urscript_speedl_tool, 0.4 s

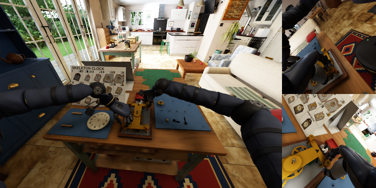R 47 429 469, 0 100 0, -39 0 92, 29, tips 15 25 124, 23 69 125, 6 69 125, -10 40 65, -22 40 58. L -93 428 310, -1 100 0, -99 -1 15, 16, tips 14 -30 124, 24 -62 125, 6 -61 125, -10 -40 59, -21 -40 53. Base. Camera 514, 0 60 80, 100 0 0

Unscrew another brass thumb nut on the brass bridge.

speedl(in_tool([-0.001, 0.001, -0.002, -0.01, -0.01, 1.34]), a=5) # right
rq_move(177) # right
set_thumb([0.000, 0.000, 0.000]) # right
set_index([0.000, 0.000, 0.000]) # right
set_middle([0.000, 0.000, 0.000]) # right
set_ring([0.000, 0.000, 0.000]) # right
set_little([0.000, 0.000, 0.000]) # right
speedl(in_tool([0.003, 0.000, -0.001, 0.00, 0.00, -1.32]), a=5) # left
rq_move(250) # left
set_thumb([0.000, 0.000, 0.000]) # left
set_index([0.000, 0.000, 0.000]) # left
set_middle([0.000, 0.000, 0.000]) # left
set_ring([-0.001, -0.002, -0.003]) # left
set_little([-0.001, -0.003, -0.003]) # left
set_base([0.000, 0.000, 0.000])
